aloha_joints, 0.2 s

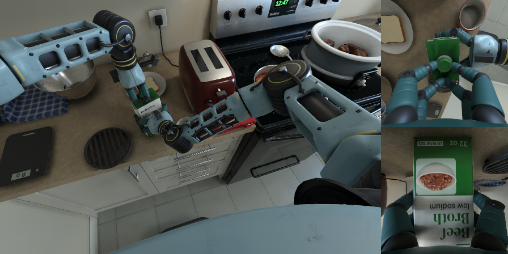R joints 74 21 -120 97 -12 -57 24, 551 9 94, 85 33 -42, -36 93 0, 80, tips 18 -50 132, 19 47 132, -19 47 132, -19 -50 132. L joints 96 9 -104 65 -80 81 -111, 547 25 201, 1 1 -100, -97 -24 -1, 19, tips 17 17 130, 19 -18 131, -19 -5 130, -19 4 130. Torso joints 873. Camera 121 -22 643, 51 -16 -85, -30 -96 0
[1.676, 0.162, -1.819, 1.141, -1.390, 1.405, -1.942, 0.17, 0.017, 0.017, 0.130, 0.019, -0.018, 0.131, -0.019, -0.005, 0.130, -0.019, 0.004, 0.130, 1.288, 0.366, -2.097, 1.688, -0.215, -0.999, 0.419, 0.72, 0.018, -0.050, 0.132, 0.019, 0.047, 0.132, -0.019, 0.047, 0.132, -0.019, -0.050, 0.132, 0.873]

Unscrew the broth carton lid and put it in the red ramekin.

[1.689, 0.166, -1.830, 1.172, -1.371, 1.397, -1.434, 0.04, 0.018, -0.014, 0.112, 0.019, 0.027, 0.096, -0.019, 0.035, 0.092, -0.019, -0.035, 0.092, 1.282, 0.359, -2.097, 1.678, -0.208, -1.005, 0.419, 0.59, 0.019, -0.013, 0.127, 0.019, -0.012, 0.112, -0.019, -0.011, 0.112, -0.019, 0.007, 0.117, 0.873]
